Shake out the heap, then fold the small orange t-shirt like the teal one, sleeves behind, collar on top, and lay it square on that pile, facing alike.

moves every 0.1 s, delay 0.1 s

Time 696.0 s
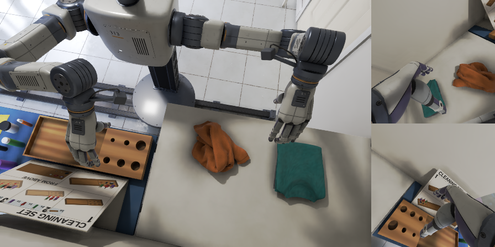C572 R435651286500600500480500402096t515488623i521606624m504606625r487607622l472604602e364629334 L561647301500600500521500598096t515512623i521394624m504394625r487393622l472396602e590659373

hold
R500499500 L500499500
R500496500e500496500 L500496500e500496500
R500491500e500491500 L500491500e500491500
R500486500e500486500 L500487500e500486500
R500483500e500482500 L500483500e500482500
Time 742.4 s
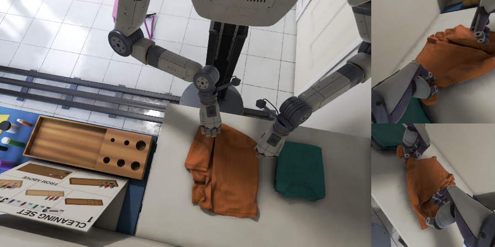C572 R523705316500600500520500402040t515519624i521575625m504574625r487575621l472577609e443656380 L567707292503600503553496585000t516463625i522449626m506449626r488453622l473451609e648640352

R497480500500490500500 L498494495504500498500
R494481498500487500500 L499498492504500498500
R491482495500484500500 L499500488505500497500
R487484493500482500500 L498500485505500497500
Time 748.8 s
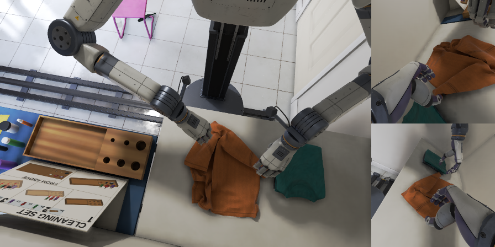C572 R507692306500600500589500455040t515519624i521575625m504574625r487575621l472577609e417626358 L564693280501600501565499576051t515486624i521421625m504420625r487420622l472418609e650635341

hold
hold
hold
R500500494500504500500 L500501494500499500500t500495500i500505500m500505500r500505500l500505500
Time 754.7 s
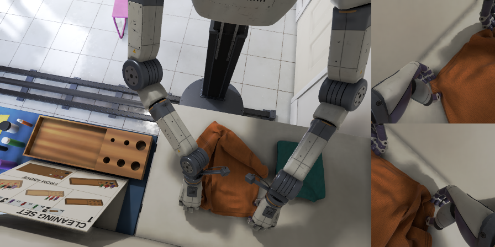C572 R504718248500600500488500401040t515519624i521574625m504574625r487575621l472577609e464646340 L559719233500600500537500593040t515481625i521426625m504426625r487425622l472423609e613647320

Rt501505500i500495500m500495500r500495500l500495500 Lt500494500i500505500m500505500r500506500l500505500
Rt500506500
Ri500495500l500495500 L501504500i500505500r500506500l500505500
R500504499t500505500i500495500m500495500r500495500l500495500 Lt500494499i500505500m500505500r500506500l500505500
Rt500505500i500495500l500495500 Lt500494499i500505500m500505500r500506500l500505500
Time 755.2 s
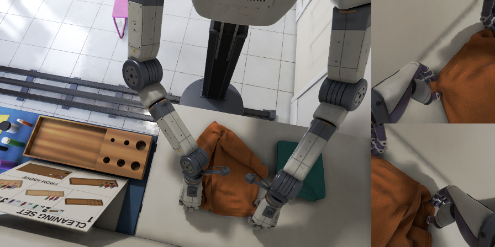C572 R504718248500600500488500401031t515523625i521569625m504569625r487570621l472572609e464646340 L559719234501600500537499593031t515477625i521431625m504431625r487432622l472428609e613647320

Rt501505500i500495500m500496500r500495500l500495500 Lt500494500i500505500r500506500l500505500
Rt501506500i500494500m500495500r500495500l500495500 Li500505500m500505500r500506500l501505500
Rt501506500i500494500r500495500l500495500 Lt501496500i500505500m500505500r500506500l501505500
Rt500506500i500494500m500495500r500495500l500495500 Lt501494500i500505500m500505500r500506500l500505500
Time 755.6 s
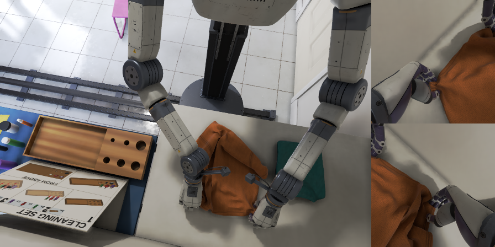C572 R504718248500600500488500401020t515527625i521562626m504563625r487564621l472565609e464646340 L559719234500600500537500593021t514473625i521437625m504437625r487439622l472435609e613647320

R499503500t500506500i500494500m500495500r500495500l500495500 Lt501494500i500505500m500505500r500506500l500505500
Rt500506499i500494499m500495500r500495500l500495500 Lt500494500i500505500m500505500r500506500l500505500
R499504499t500507499i500494499m500495500r500495500l500495500 L500504500t500493500i500506500m500505500r500506500l500505500
R499504499t500506500i500494500m500495500r500495500l501495500 Lt500493500i500506500m500505500r500506500l500505500
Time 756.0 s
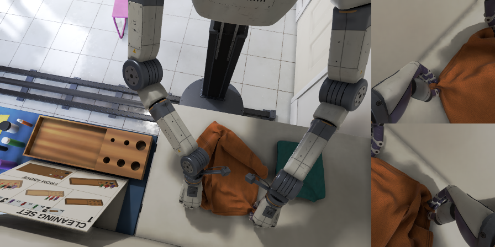C572 R504718248500600500488500401008t515533625i521555625m504557625r487558621l472559609e464646340 L559719234500600500537500593010t515468625i521443626m504443625r487447622l472441609e613647320

Rm500495500r500495500l501495500 Lt500493500i500506500m500505500r500506499l500505500
Rt501506500i500494499m500495500r500495500l500495500 Lt500492499i500507499m500506500l500505500
Rt501508499i500493498m500495500r500495500l500495500 Lt500496499i500507498m500506499l500506500
Rt501504499m500494500r500495500l500495500 L501504500m500507499
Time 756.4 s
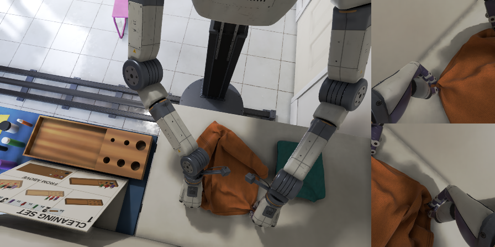C572 R504718248500600499488499401002t514535626i522553626m504552626r487552622l472553609e464646340 L559719234500600500537500593003t515465626i521448626m504447627r487453621l472447609e613647320

Rt501511497i499493498m500497499 Lt502480494i499510496m500505497
R499504500t503526490i498486494m500494496 L501504500t504467487i498516493m501508495
Rt505539482i497480491m501491494 Lt505457479i497522490m501510493
Rt505542479i497477489m501489494
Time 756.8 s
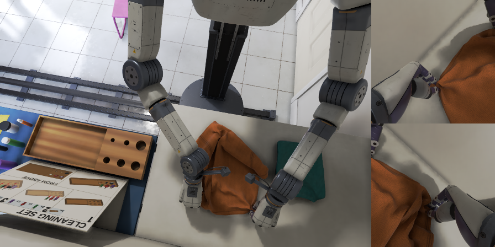C572 R504718248500600499488499401000t515537625i522551626m504551626r487547622l472549609e464646340 L559719234500600500537500593000t515463626i522449626m504448626r487453621l472451609e613647321

Rt505540479i496477489m501489494 L500504500
Lt505458478i496522489m502512494
hold
R499504500 L501504500500500500500
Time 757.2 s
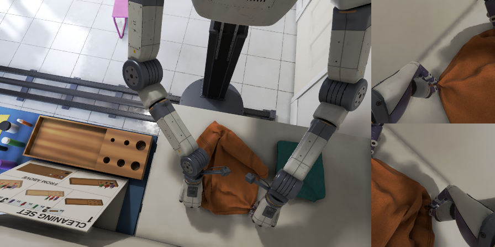C572 R504718248500600499488499401000t515539625i522551626m503551626r487547622l472549609e464646340 L559719234500600500537500593000t515463626i522449626m504448626r487453621l472451609e613647321

Li496523489
hold
hold
hold
L501505500
hold
hold
L501504500
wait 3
R498497501 L500496501500500500500
R496488502499499501500 L500487502499500500500
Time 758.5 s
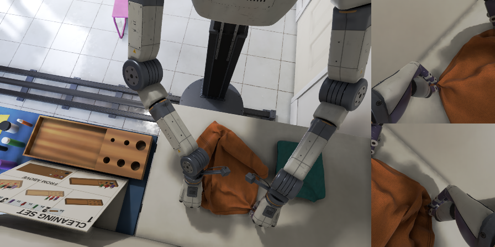C572 R504718248500600499488499401000t515539625i522551626m503551626r487547622l472549609e463646340 L559719234500600499537500593000t515462626i522449626m506448626r487453621l472451609e614647321

R494476503498498501500 L499475504498500501500
R493466505498498500500 L499465506497500501500
R493459507498498500500 L499458508497501501500
R493457508497497500500 L499457509498502502500
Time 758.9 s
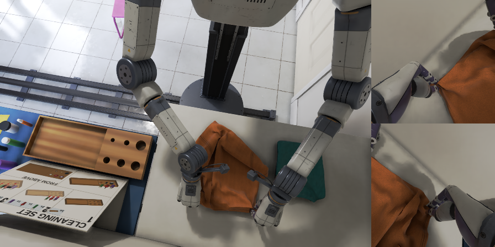C572 R501708249499600497490497401000t514540625i522551626m503551626r487547622l472549609e456646343 L559708235499600496537504593000t515462626i522448626m506448626r487453621l472451609e620646323

R493457509497496500500e472492506 L499456510498502502500
R492458511498496499500e472490506 L498457513498503502500
R493458514498496499500e473490507 L497458516499503503500
R493457516497495498500 L498458518499504503500
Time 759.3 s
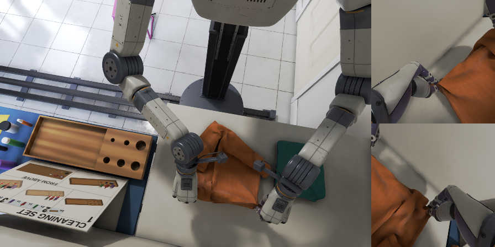C572 R499691253500600493495493400000t514540625i522551626m503551626r487547622l472549609e445643346 L558691240497600493540507591000t515462626i522448626m506448626r487453621l472451609e628643325

R494458519497494498500 L499458519499505503500
R494458519498494497500 L499458520499505503500
R494458520499494497500 L498458519500505504500
R494458519499494497500 L498458519500506504500
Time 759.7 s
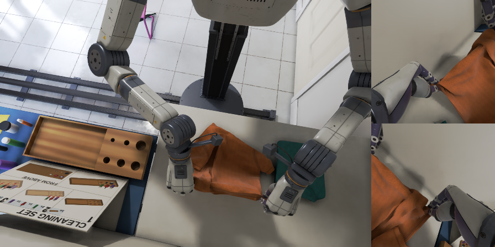C572 R496674260504599489502489401000t514540625i522551626m503551626r487547622l472549609e435639350 L557674247492599492545511588000t515462625i522448626m506448626r487453621l472451609e635639326

R495458518498494497500e476484505 L499458518500506504500
R496458517499494497500 L499457516500506504500e516483495
R496457515499494497500 L500458514501505503500
R496457513499494497500 L500457513501505503500
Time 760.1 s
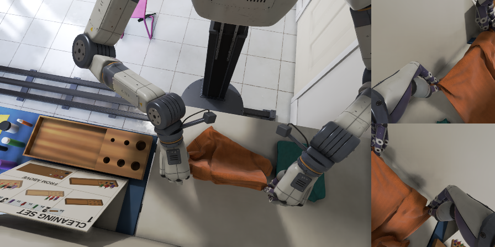C572 R495657267509599487509486401000t514540625i522551626m503551626r487547622l472549609e426633351 L556657254486599492552514585000t515462625i522448626m506448626r487453621l472451609e641633325

R497456512499493497500 L500456512501505503500
R497456511500493497500 L500456512500505503500
R497455511500494497500 L500455511500505503500
R497456511500494497500 L500456510501506502500
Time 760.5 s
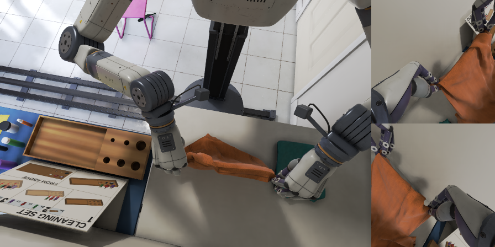C572 R494640272514598487518485403000t514540625i522551626m503551626r487547622l472549609e421626350 L556640259482598494556516581000t515462625i522448626m506448626r487453621l472451609e644627322

R497456510500493497500 L500456509501506502500
R497456509500493497500 L500456509501506503500
R498457508500494497500 L500458508501505503500
R499460508500494498500 L500461507502505502500
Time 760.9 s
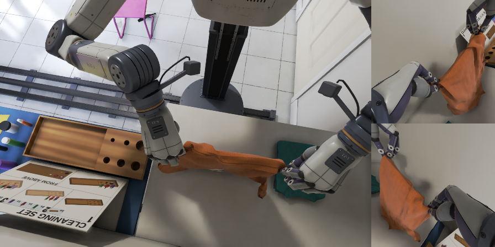C572 R493623276519597488525483405000t514540625i522551626m503551626r487547622l472549609e418619348 L556623263478597496562517577000t515462625i522448626m506448626r487453621l472451609e645621317

R499468506500495498500 L501467505501504501500
R499477504501496499500 L501475503501503501500
R499487501 L500487502501502501500
L500495500
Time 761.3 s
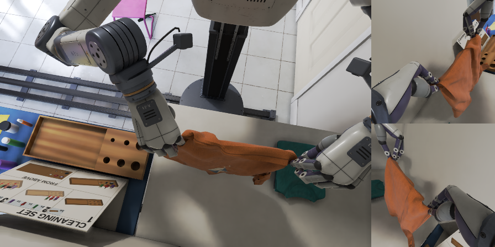C572 R493611278521597489531483406000t514540625i522551626m503551626r487547622l472549609e417614345 L556611265476597499565517574000t515462625i522448626m506448626r487453621l472451609e644617312

hold
hold
hold
hold
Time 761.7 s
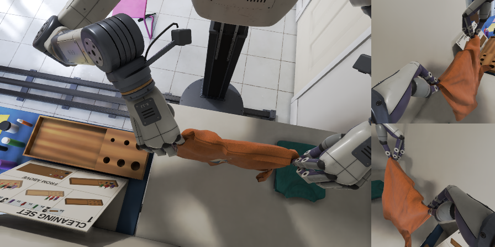C572 R493610278521597490531483406000t514540625i522551626m503551626r487547622l472549609e417614345 L556610265476597499566517574000t515462625i522448626m506448626r487453621l472451609e644617312

hold
hold
hold
hold
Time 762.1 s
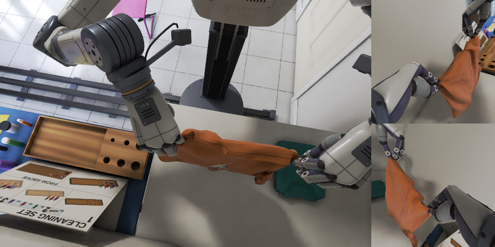C572 R493610278521597490531483406000t514540625i522551626m503551626r487547622l472549609e417614345 L556610265476597499566517574000t515462625i522448626m506448626r487453621l472451609e644617312

hold
hold
hold
hold
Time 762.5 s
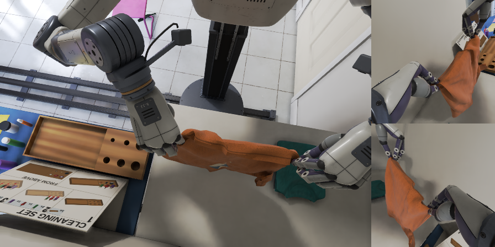C572 R493610278521597490531483406000t514540625i522551626m503551626r487547622l472549609e417614345 L556610265476597499566517574000t515462625i522448626m506448626r487453621l472451609e644617312

hold
hold
hold
hold
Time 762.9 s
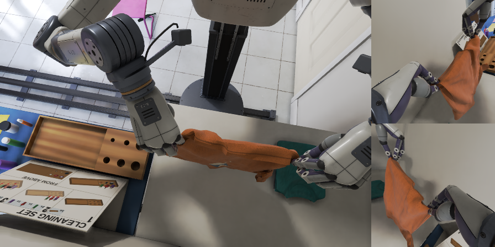C572 R493610278521597490531483406000t514540625i522551626m503551626r487547622l472549609e417614345 L556610265476597499566517574000t515462625i522448626m506448626r487453621l472451609e644617312

hold
hold
hold
hold
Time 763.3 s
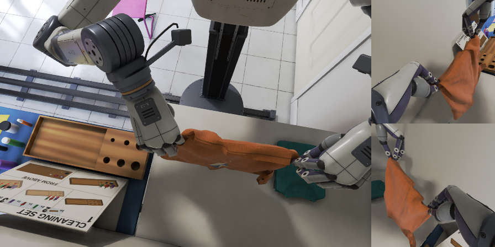C572 R493610278521597490531483406000t514540625i522551626m503551626r487547622l472549609e417614345 L556610265476597499566517574000t515462625i522448626m506448626r487453621l472451609e644617312

hold
hold
hold
hold
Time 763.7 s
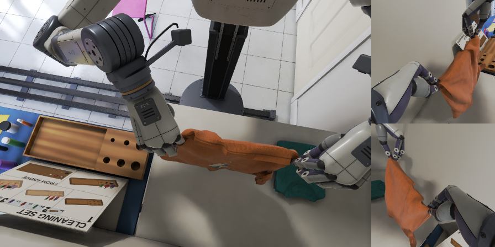C572 R493610278521597490531483406000t514540625i522551626m503551626r487547622l472549609e417614345 L556610265476597499566517574000t515462625i522448626m506448626r487453621l472451609e644617312

hold
hold
hold
hold
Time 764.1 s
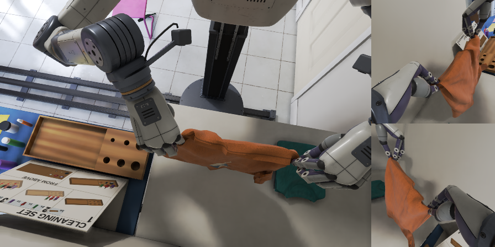C572 R493610278521597490531483406000t514540625i522551626m503551626r487547622l472549609e417614345 L556610265476597499566517574000t515462625i522448626m506448626r487453621l472451609e644617312

hold
hold
hold
hold
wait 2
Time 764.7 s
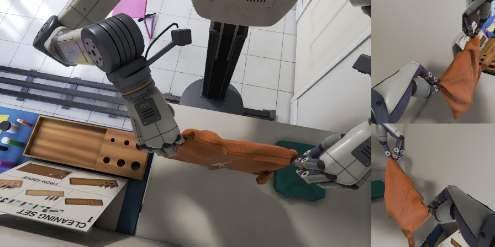C572 R493610278521597490531483406000t514540625i522551626m503551626r487547622l472549609e417614345 L556610265476597499566517574000t515462625i522448626m506448626r487453621l472451609e644617312

hold
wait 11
R499506497 L499506497
R497538476 L494538476
R494569457 L489569458
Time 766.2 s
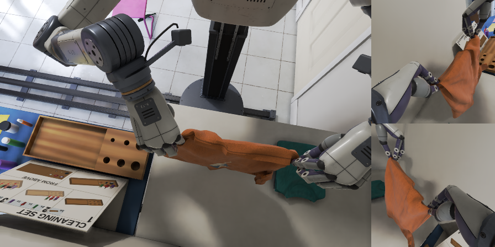C572 R492612277521597489531483406000t514540625i522551626m503551626r487547622l472549609e418616346 L556612264476597499566517573000t515462625i522448626m506448626r487453621l472451609e643619313

R494561462 L490561463
R497523485 L496523485
R504465521 L504465521
R510429546e489470489 L509428547
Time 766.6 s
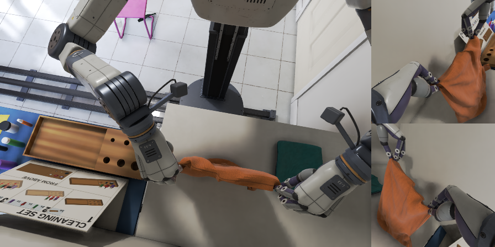C572 R491629266521597491531484406000t514540625i522551626m503551626r487547622l472549609e420621347 L553629253476597500566516574000t515462625i522448626m506448626r487453621l472451609e641623314

R508438541 L509438541
R503478516500500500500 L504479515
R495535476 L495535476
R490571451 L490570452
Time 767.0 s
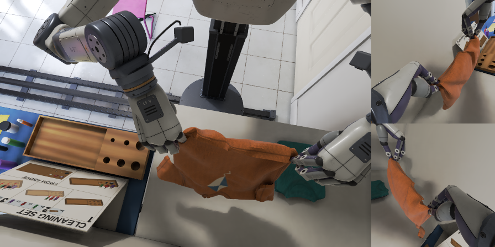C572 R493611278521597489531482406000t514540625i522551626m503551626r487547622l472549609e418616345 L555611265476597498565518574000t515462625i522448626m506448626r487453621l472451609e642619313

R491563460 L492563460
R497523487 L498523487
R505464524 L505463524
R510429547 L509428547
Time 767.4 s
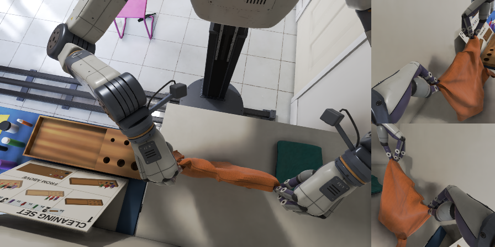C572 R491629266522597491531484406000t514540625i522551626m503551626r487547622l472549609e419620347 L553629253476597500566516574000t515462625i522448626m506448626r487453621l472451609e641623314

R508439539 L509439539
R502480513 L503480513
R495535475 L495535476
R491571453 L490570453
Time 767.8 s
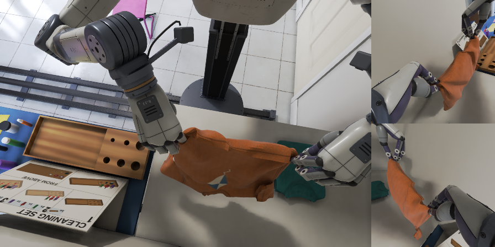C572 R493612278521597489531482406000t514540625i522551626m503551626r487547622l472549609e418616345 L555612265476597498565518574000t515462625i522448626m506448626r487453621l472451609e642619313

R492562461 L492562461
R497522487 L498522487
R504464523 L505464523
R509429546 L510429546
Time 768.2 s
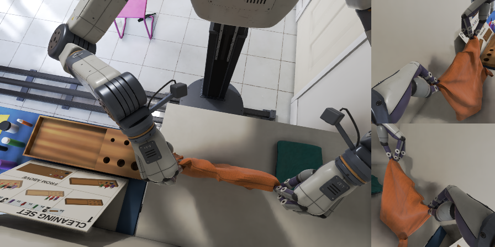C572 R491629266522597491531484406000t514540625i522551626m503551626r487547622l472549609e420621347 L553629253476597500566516574000t515462625i522448626m506448626r487453621l472451609e641623314

R507439539 L509440539
R503474518 L504474518
hold
hold
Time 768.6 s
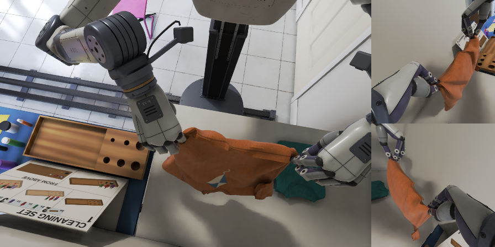C572 R493610279521597489531483406000t514540625i522551626m503551626r487547622l472549609e418615344 L555610266476597499565517574000t515462625i522448626m506448626r487453621l472451609e643617312

hold
hold
R501498503
hold
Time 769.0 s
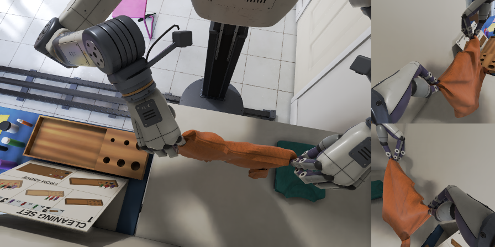C572 R493610278522597490531483406000t514540625i522551626m503551626r487547622l472549609e418614344 L555610265476597499566517574000t515462625i522448626m506448626r487453621l472451609e643617312

hold
R500500497 L500500497
hold
hold
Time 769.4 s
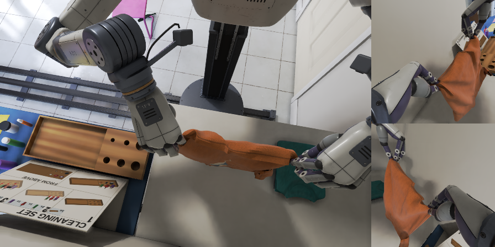C572 R493610278522597490531483406000t514540625i522551626m503551626r487547622l472549609e418614344 L555610265476597499566517574000t515462625i522448626m506448626r487453621l472451609e643617312

L500500501
hold
hold
hold
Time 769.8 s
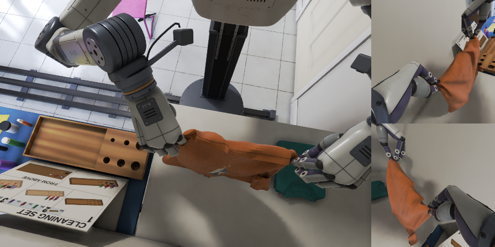C572 R493610278522597490531483406000t514540625i522551626m503551626r487547622l472549609e418614344 L555610265476597499566517574000t515462625i522448626m506448626r487453621l472451609e643617312

hold
R500500501
hold
hold
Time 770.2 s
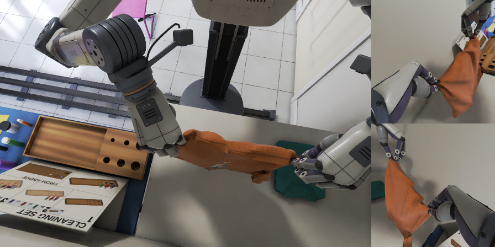C572 R493610278522597490531483406000t514540625i522551626m503551626r487547622l472549609e418614344 L555610265476597499566517574000t515462625i522448626m506448626r487453621l472451609e643617312

hold
hold
hold
hold
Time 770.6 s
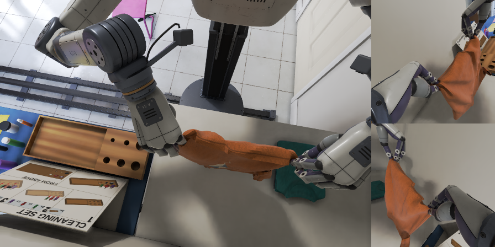C572 R493610278522597490531483406000t514540625i522551626m503551626r487547622l472549609e418614344 L555610265476597499566517574000t515462625i522448626m506448626r487453621l472451609e643617312

hold
hold
hold
hold
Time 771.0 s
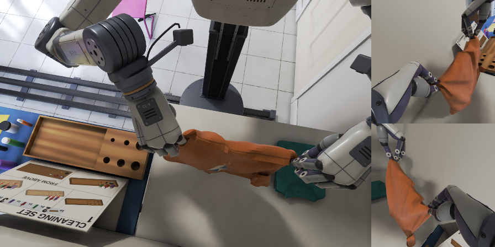C572 R493610278522597490531483406000t514540625i522551626m503551626r487547622l472549609e418614344 L555610265476597499566517574000t515462625i522448626m506448626r487453621l472451609e643617312

hold
hold
hold
hold
